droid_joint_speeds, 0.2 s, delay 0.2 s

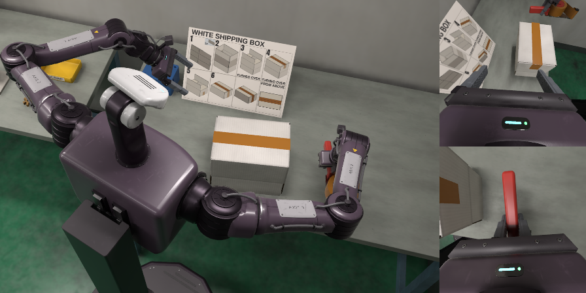R joints 73 56 -89 73 -56 1 72, 597 -352 183, 27 18 -95, 55 -84 0, 22. L joints 75 74 -77 111 -46 17 -113, 525 184 360, 33 -67 -67, -89 -45 0, 109. Torso joints 931. Base. Camera -366 -473 1639, 47 27 -84, 54 -84 3

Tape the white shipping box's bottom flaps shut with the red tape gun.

[-0.01, -0.02, -0.01, -0.07, 0.01, 0.04, -0.04, 1.00, 0.01, -0.05, 0.00, -0.01, -0.02, -0.03, 0.02, 0.00, 0.000, 0.027, -0.092, 0.12]
